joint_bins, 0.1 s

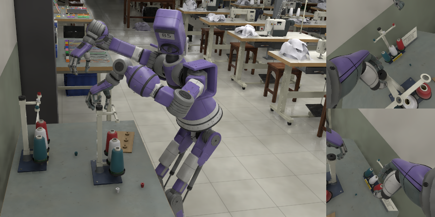R joints 137 40 -78 99 82 -87 48, 540 -110 443, 0 0 -100, 98 20 0, 44, tips 15 17 124, 24 76 126, 6 76 125, -10 40 66. L joints 112 45 -63 104 77 -81 30, 543 114 341, -4 -4 -100, -88 48 2, 39, tips 15 -20 124, 24 -74 125, 6 -74 125, -10 -42 61. Torso joints 424. Base. Camera 1189 1596 985, -52 -77 -37, -84 53 6

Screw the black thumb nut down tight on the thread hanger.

128 128 128 128 128 128 128 119 128 128 128 128 128 128 128 128 128 128 128 128 132 120 123 131 113 106 172 96 128 128 128 128 128 128 128 128 128 128 128 128 128 128 128 128
